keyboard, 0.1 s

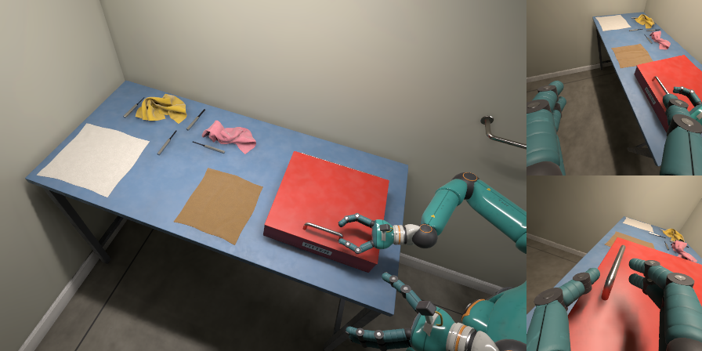R 320 910 481, -96 25 15, 7 -27 96, 38, tips 0 -28 145, 12 27 146, -12 27 146. L 272 670 191, -64 57 52, 63 0 77, 126, tips 0 75 145, 12 -74 147, -12 -74 147. Base. Camera 1053, 6 79 61, 100 -7 0

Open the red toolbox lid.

R> a10 f3 w2
